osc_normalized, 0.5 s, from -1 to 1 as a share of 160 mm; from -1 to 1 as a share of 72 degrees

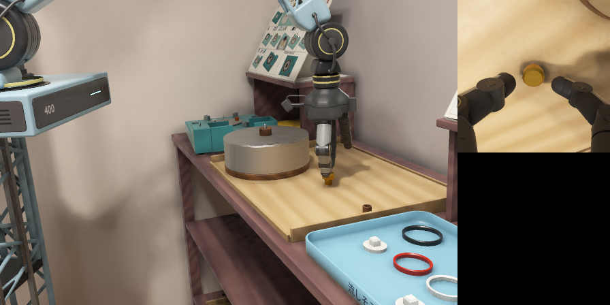R 699 204 62, 0 0 -100, 16 99 0, 41, tips 0 -33 175, 30 122 159, 0 31 178, -30 125 157. Camera 700 -925 402, -20 95 -26, 98 18 -7

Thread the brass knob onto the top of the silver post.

[-0.001, 0.004, -0.113, 0.000, 0.000, 0.000, 0.67, 0.000, 0.058, 0.000, 0.000, -0.008, 0.008, 0.000, -0.063, 0.000, 0.000, 0.000, 0.000]
